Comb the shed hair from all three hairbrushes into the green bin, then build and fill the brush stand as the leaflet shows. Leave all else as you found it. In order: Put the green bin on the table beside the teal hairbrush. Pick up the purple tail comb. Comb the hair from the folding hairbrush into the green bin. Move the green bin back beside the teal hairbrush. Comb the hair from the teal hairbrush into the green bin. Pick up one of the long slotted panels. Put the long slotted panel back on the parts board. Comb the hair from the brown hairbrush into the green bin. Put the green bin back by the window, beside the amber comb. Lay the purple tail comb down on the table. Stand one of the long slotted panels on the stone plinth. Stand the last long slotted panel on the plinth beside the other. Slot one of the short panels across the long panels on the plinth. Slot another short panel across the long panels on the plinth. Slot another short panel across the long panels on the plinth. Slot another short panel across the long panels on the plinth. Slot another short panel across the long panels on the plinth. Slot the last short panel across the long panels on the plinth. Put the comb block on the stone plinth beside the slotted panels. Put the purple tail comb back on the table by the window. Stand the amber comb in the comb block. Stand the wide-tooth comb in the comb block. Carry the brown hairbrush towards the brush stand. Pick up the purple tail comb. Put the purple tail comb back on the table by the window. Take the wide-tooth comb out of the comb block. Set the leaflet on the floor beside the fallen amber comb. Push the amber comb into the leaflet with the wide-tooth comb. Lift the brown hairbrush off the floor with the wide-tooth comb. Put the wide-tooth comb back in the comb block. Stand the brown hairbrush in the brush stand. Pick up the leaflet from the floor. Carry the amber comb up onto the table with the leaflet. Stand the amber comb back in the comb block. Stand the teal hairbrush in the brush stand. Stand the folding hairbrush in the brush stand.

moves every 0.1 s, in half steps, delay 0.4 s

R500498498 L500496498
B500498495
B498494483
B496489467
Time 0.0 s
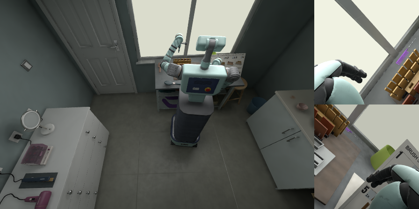C555 R643761551500600500512500599081t513490603i518589604m503590605e637763471 L553719593500600500488500401081t513510603i518411604m503410605e509725534

B495484452
L510494492 B493479441
B492477435
B492477434
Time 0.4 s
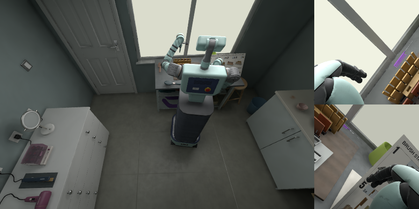C555 R647761549500600500516500599081t513490603i518589604m503590605e639763470 L558719594500600500485500401081t513510603i518411604m503410605e512725535

B493479437
B494482446
R496496500 B495486459
B497491475
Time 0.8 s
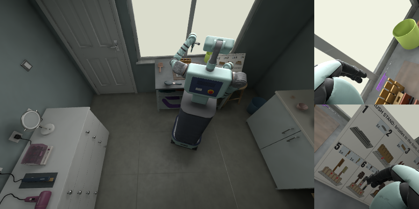C555 R673761531500600500533500594081t513490603i518589604m503590605e649763456 L595718591500600500467500406081t513510603i518411604m503410605e535725542

B499496488
B503498487
B507496474
B511492458
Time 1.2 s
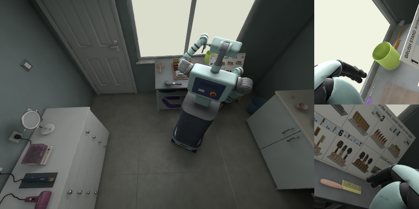C555 R691761513499600500547500588081t513490603i518589604m503590605e656763441 L622718584500600500453500412081t513510603i518411604m503410605e558725545

B514489445
B516488437
B516487434
B515487436
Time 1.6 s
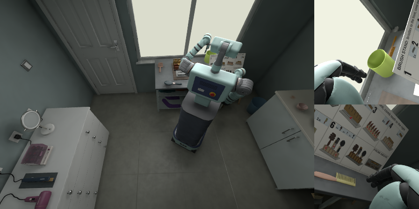C555 R696761508500600500553500585081t513490603i518589604m503590605e658763438 L632719584500600500448500415081t513510603i518411604m503410605e567725547

B513489444
B511492457
B507495473
B503498489
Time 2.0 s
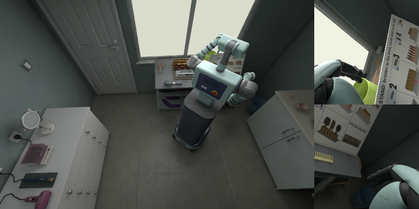C555 R717761491500600500568500573081t513490603i518589604m503590605e665763431 L668719577500600500432499426081t513510603i518411604m503410605e594725554

hold
hold
hold
hold
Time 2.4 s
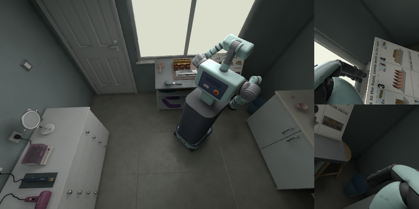C555 R727761479500600500576500565081t513490603i518589604m503590605e668763424 L688719571499600500424500435081t513510603i518411604m503410605e615725556

hold
hold
hold
hold
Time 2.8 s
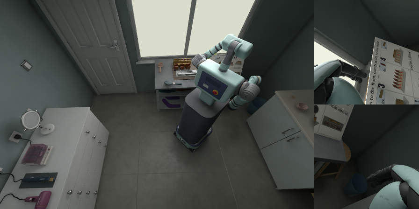C555 R726761480500600500576500565081t513490603i518589604m503590605e668763424 L687718571500600500424500434081t513510603i518411604m503410605e616725556

L491502511t500497501i500503501m500503500
L486508527500500497500t500492501i500509501m500509500
L475518547498500493500t500488501i500511501m500512500
L466526568499500492500t500488500i500512500m500512500
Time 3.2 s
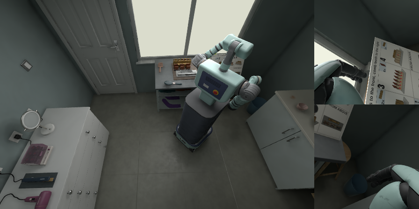C555 R726761480500600500576500565081t513490603i518589604m503590605e668763424 L687719571500600500424500434081t513510603i518411604m503410605e616725556

L458532584499500492500t500489500i500510500m500512500
L453536590498500490500t500489500i500511500m500512500
L452536592499500489500t500487500i500511500m500512500
L453536593499498489500t500497500i500504500m500504500
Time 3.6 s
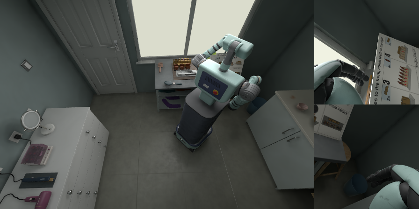C555 R726761480500600500576500565081t513490603i518589604m503590605e668763424 L684722579503600499424501434067t513501605i518421606m503420605e611727557

L456536593500498490500t500490499i500505499m500503499e470508502
L457538591500500490500t500499500i500503500m500502500e479504501
L461544587503498493500t500497500i500504500m500504500
L466552581507496495500t500491498i500506499
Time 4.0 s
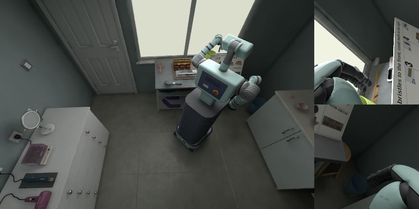C555 R726761480500600500576500565081t513490603i518589604m503590605e668763424 L674730599510599497425506435040t513487605i518435606m504435605e599730559

L472562573511494499500t502475493i500516496m500508498
L481570565515492504500t500497500i500502500m500501500
L490576557516490505500t499508502i500495502
L495576547516492505500t499513503i500492502
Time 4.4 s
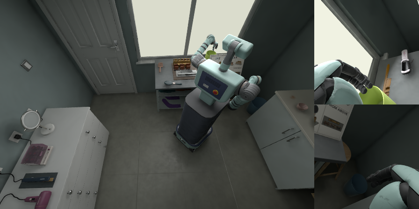C555 R726761480500600500576500565081t513490603i518589604m503590605e668763424 L665740620516599497426511434033t513484605i518438605m504438605e594731560

L498566532512494504500
L501554518509496502500i500499500
L504538508
L504522501
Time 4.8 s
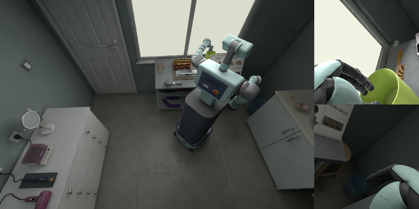C555 R726761480500600500576500565081t513490603i518589604m503590605e668763424 L661757635514599507429515431024t513478604i518442605m504440605e594731560

L504508498
L501500496
hold
hold
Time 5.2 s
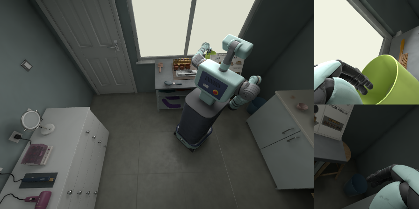C555 R726761480500600500576500565081t513490603i518589604m503590605e668763424 L661768640512598512430518430029t513481604i518440606m504439605e597731559

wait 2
L501494496
L502492494
hold
L498494496
hold
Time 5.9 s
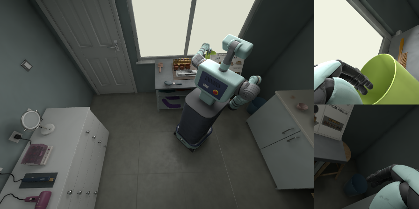C555 R726761480500600500576500565081t513490603i518589604m503590605e668763424 L661769640512598513430518430029t513482604i518440606m504439605e597731559

hold
L503504500
L504512501
L507520501
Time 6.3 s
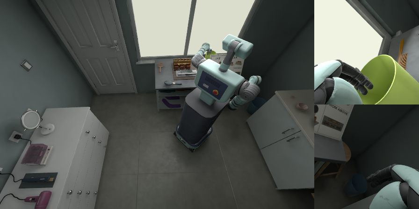C555 R726761480500600500576500565081t513490603i518589604m503590605e668763424 L662769639512598513430518430029t513482604i518440606m504439605e597731559

L507528503499500502500
L507530503
L506526502
L503518500
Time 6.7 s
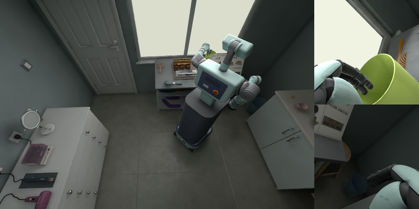C555 R726761480500600500576500565081t513490603i518589604m503590605e668763424 L662770640513598513430518430029t513482604i518440606m504439605e598731559

L501510498
L500502497
hold
hold
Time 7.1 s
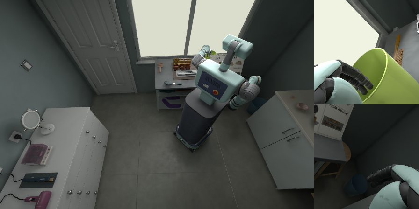C555 R726761480500600500576500565081t513490603i518589604m503590605e668763424 L664777641512599512430517430029t513482604i518440606m504439605e603728559

Lt500497500i500504500m500502500
Lt500495500i500506500m500505500
Li500506500
Lt500496500i500506500m500505500
Lt500496500i500506500m500505500
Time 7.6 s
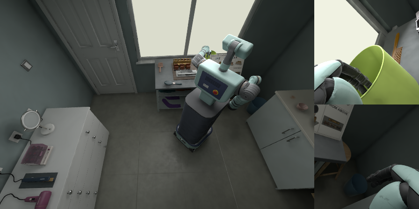C555 R726761480500600500576500565081t513490603i518589604m503590605e668763424 L664779641512599512430517430029t513481604i518440606m504439605e604727559

Li500506500m500505500
Lt500496500i500507499m500505500
Lt500496500i500507499m500505500
Lt500496500i500506500m500505500
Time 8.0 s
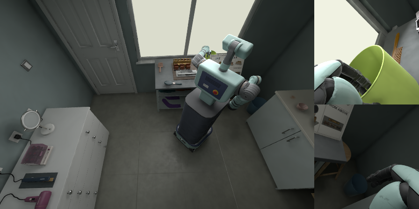C555 R726761480500600500576500565081t513490603i518589604m503590605e668763424 L664779641512599512430517430017t513476604i518447606m504445605e604727559

Lt500496500i500504500m500505500
Lt500496500m500505500
Lt500499500m500501500
Lt500492498i499506498m500501499
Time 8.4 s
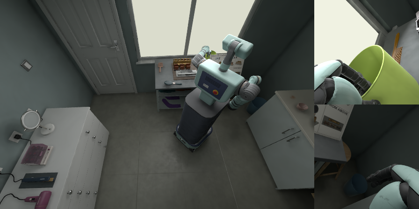C555 R726761480500600500576500565081t513490603i518589604m503590605e668763424 L664779641512599512430517430006t513472604i518455605m504451605e604727559

Lt501485494i499511495m500503497
Lt502480491i498514493m500505496
Lm500505497
Lt502481492i497514494m500506498
hold
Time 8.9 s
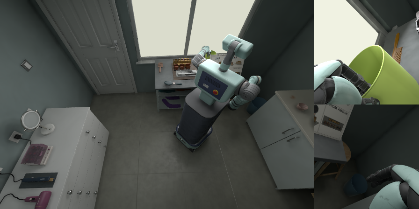C555 R726761480500600500576500565081t513490603i518589604m503590605e668763424 L664779641512599512430517430001t513469605i518457606m504455605e604727559

Lm501507497
hold
hold
hold
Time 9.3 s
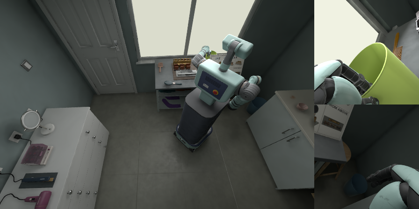C555 R726761480500600500576500565081t513490603i518589604m503590605e668763424 L664779642512599512430517430000t512468604i519459605m503455605e604727559

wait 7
L501490496t504480492
L501484496
L498472496
L498460496
L500454497
L500452497
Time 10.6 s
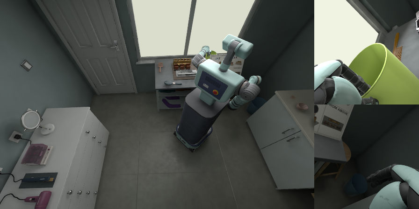C555 R726761480500600500576500565081t513490603i518589604m503590605e668763424 L664779641512599512430517430000t512469604i517459605m504456605e604727559

L498460496
L498472496
hold
L500492497
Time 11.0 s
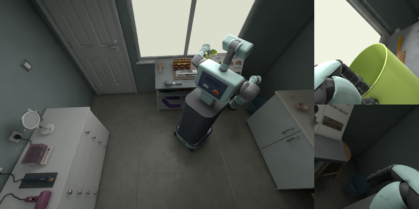C555 R726761480500600500576500565081t513490603i518589604m503590605e668763424 L664772642512599512430517430000t512469604i517459605m504456605e602728560

L501494496501500498500
hold
hold
L493484492503504497500
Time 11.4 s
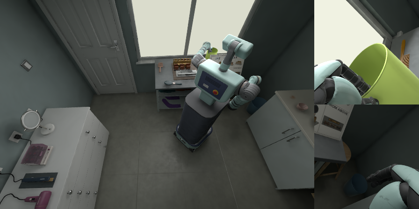C555 R726761480500600500576500565081t513490603i518589604m503590605e668763424 L664767641512599512430517430000t512469604i517459605m504456605e601727560

L484468487503510493500t505480491m500505497
L472448477506516489500
L461432471507520485500
L458424469508524483500
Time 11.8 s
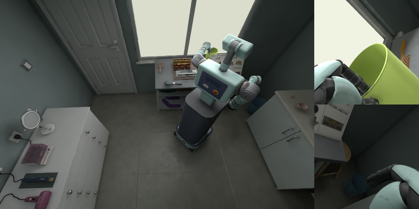C555 R726761480500600500576500565081t513490603i518589604m503590605e668763424 L664767641512599512430517430000t512469604i517459605m504456605e601728560

L460426470508524483500
L470442476506520487500
L481462485503514490500
L492478491
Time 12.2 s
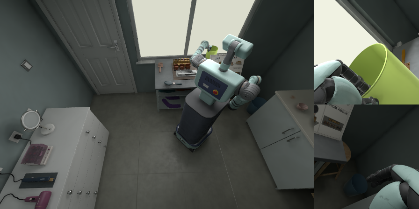C555 R726761480500600500576500565081t513490603i518589604m503590605e668763424 L659757638521597514425525439000t512469604i517459605m504456605e590732559

hold
hold
hold
hold
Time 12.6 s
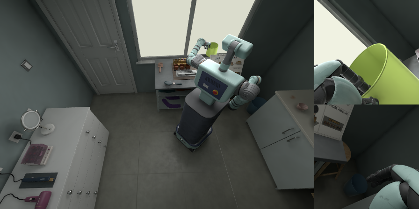C555 R726761480500600500576500565081t513490603i518589604m503590605e668763424 L653745633532593515420535451000t512469604i517459605m503456605e581733559

B500500505
B500500513
B499500522
B499499532
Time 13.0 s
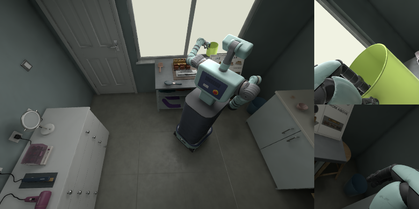C555 R726761480500600500576500565081t513490603i518589604m503590605e668763424 L652745633533593515420536452000t512469604i517459605m503456605e580733559

L497494497501500498500 B498499541
L498494496 B498499549
B498499556
B498499562
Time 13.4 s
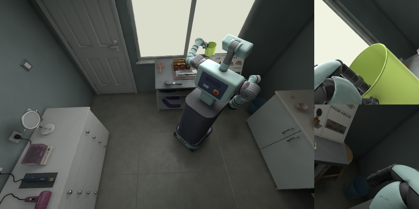C555 R725761484500600500573500568081t513490603i518589604m503590605e669763426 L645745634532593516422536449000t512469604i517459605m503456605e576733557

B498499568
B497499573
B497499577
B497499578
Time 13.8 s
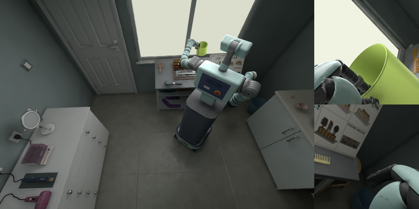C555 R717761498500600500562500578081t513490603i518589604m503590605e671763433 L617744635530593521430536438000t512469604i517459605m503456605e560733549

B497499580
B497498580
B498498579
B498499577
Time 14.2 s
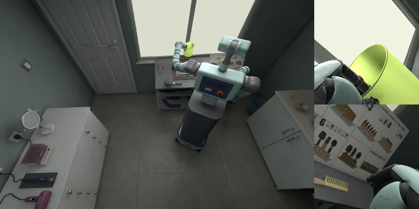C555 R703761518500600500544500590081t513490603i518589604m503590605e672763445 L575745630524593527446536424000t512469604i517459605m503456605e538733533

B497499574
B497499569
B498499564
B498499557
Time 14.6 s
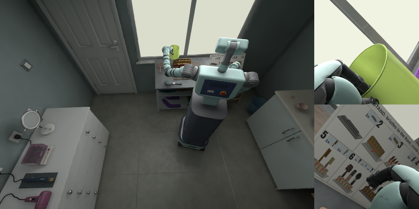C555 R685761534500600500524500597081t513490603i518589604m503590605e670763457 L536745616518593532463536414000t512469604i517459605m504456604e518733511

L504496500 B498499550
B499499542
B499500534
B499500525
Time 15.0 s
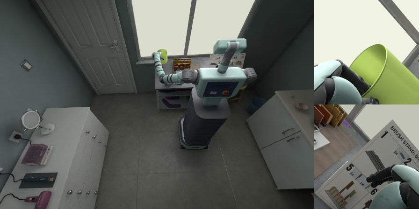C555 R661761547500600500499500600081t513490603i518589604m503590605e666763467 L496745590510593535485536408000t512469604i517459605m504456604e506733487

B499500515
B500500506
hold
hold
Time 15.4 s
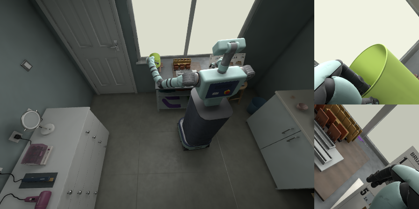C555 R647761552500600500486500599081t513490603i518589604m503590605e662763473 L478745573505593536497536407000t512469604i517459605m504456604e501733472

L515498496496500499500
L529502492492500497500
L550508488488500496500
L568514487482500496500
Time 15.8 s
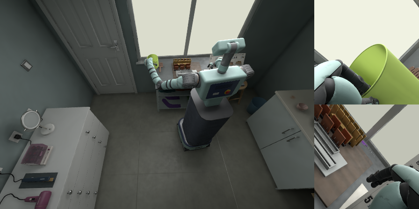C555 R643761552500600500483500599081t513490603i518589604m503590605e661763474 L474745569504593536500536407000t513469604i517459605m504456604e501733469

L579522480478502495500
L582532473480504497500
L575542464486506500500
L562552458493510505500
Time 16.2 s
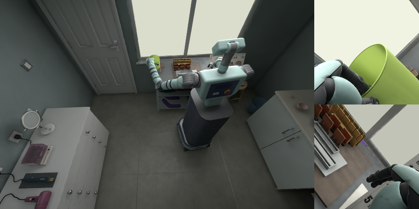C555 R643761552500600500483500599081t513490603i518589604m503590605e661763474 L480746567506595531500531405000t513469604i517459605m504456604e501734467

L544558457499510510500e522540457
L529560462501510510500e526538459
L520558472501506506500
L512554485502504502500
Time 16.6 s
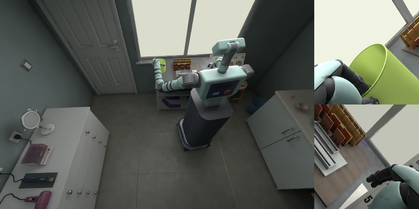C555 R644761552500600500483500599081t513490603i518589604m503590605e661763474 L497754562507598517499517402000t513469604i517459605m504456604e503739463

L505546493
L503536496
L502526498
L502516498
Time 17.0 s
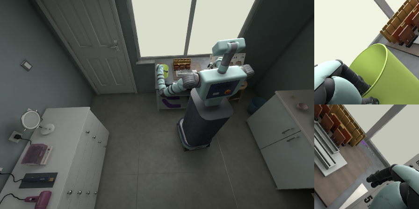C555 R644761552500600500483500599081t513490603i518589604m503590605e661763474 L504768554502599517491517402000t513469604i517459605m504456604e508747454

L502508498
L502504498
hold
hold
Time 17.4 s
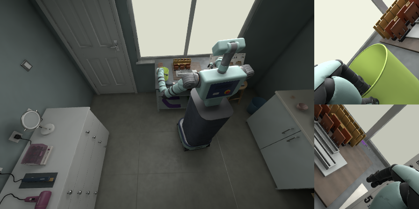C555 R644761552500600500483500599081t513490603i518589604m503590605e661763474 L504777553502599517490517402000t513469604i517459605m504456604e510749452

hold
hold
hold
L500494498
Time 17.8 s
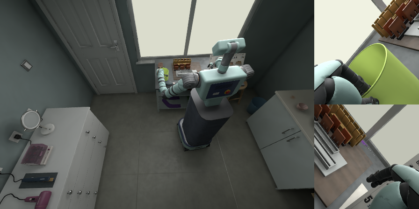C555 R644761552500600500483500599081t513490603i518589604m503590605e661763474 L504779553502599517490517402000t513469604i517459605m504456604e511750452

hold
L500496498
Lt505479491i499512494m500504498
hold
L502496498500500502500t504484494i499509496m500503499
Lt501495499i499504499m500502500
Lt500501500i499500500m500500499
Lt500502500m500499499
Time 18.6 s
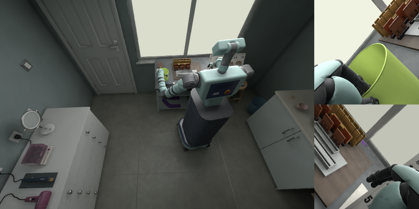C555 R644761552500600500483500599081t513490603i518589604m503590605e661763474 L504779553502599517490517402000t513469604i518459605m503455605e511750452

Lt500502499i500499500m500498499
Lt500502500i500498500m500498500
Lt500505500i500491501m500495501
Lt500511500i500484500m500489501
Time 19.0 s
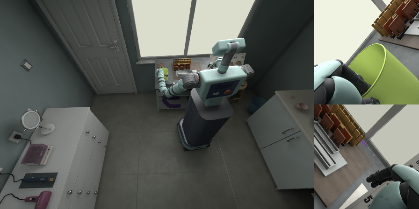C555 R644761552500600500483500599081t513490603i518589604m503590605e661763474 L504779553501599517490517402002t513470604i517457606m503455605e511750452

Lt500511500i500484499m500488500
Lt500506500m500491500
Li501495500
hold
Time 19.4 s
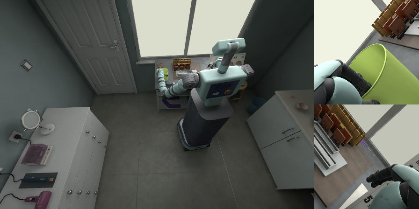C555 R644761552500600500483500599081t513490603i518589604m503590605e661763474 L504779553501599517490517402010t512474604i517452606m503451605e511750452

hold
hold
hold
hold
hold
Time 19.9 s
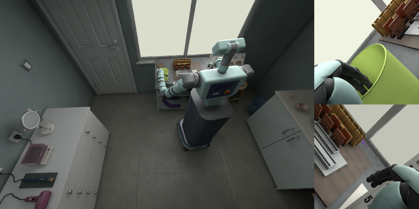C555 R644761552500600500483500599081t513490603i518589604m503590605e661763474 L504779553501599517490517402030t512482604i518439606m503440605e511750452

hold
R504496499
R514492504500502500500e515500510 L503490496
R525484509502504500500e531500522 L503482494
R544474518502508502500e544496534 L503468494
R561464526502512502500e552490545 L503454494
R576458534502516502500e568484553 L503446494
R584454537502518502500e583478557 L501444494
R588450538504518501500e574472554 L503452496
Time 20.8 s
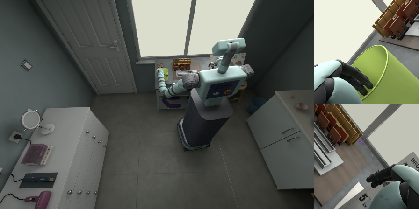C555 R647759554500600500486500599081t513490603i518589604m503590605e665763477 L504777553501599517490517402030t512482604i518439606m503440605e510749452

R588448538504518501500e548472549 L503466496
R588448538504518503500e530470546 L501482496
R586448538504518503500e526468544
R586450538504518501500 L500496498
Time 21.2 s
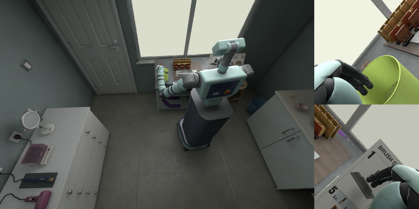C555 R664750562498600502498498600081t513490603i518589604m503590605e679759488 L504766552501599517490517402030t512482604i518439606m503440605e507747452

R586450538502518500500
R586450538502518500500
R586450538504518501500
R586450538504518501500
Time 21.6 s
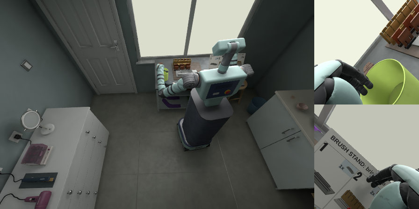C555 R683739571497600504511496599081t513490603i518589604m503590605e687753498 L504763551501599517490517402030t512482604i518439606m503440605e506745452

R586450538504518499500
R586450538504518499500
R584450535504518501500
R576454532504516501500
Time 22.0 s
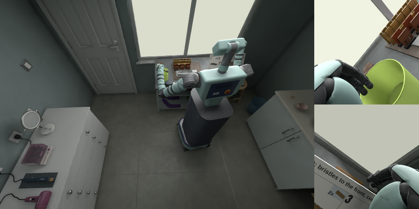C555 R702729580496600506524495597081t513490603i518589604m503590605e694744508 L504763552501599517490517402030t512482604i518439606m503440605e506745452

R567462529504514499500
R550472521504510499500
R531480512502508498500
R513490506
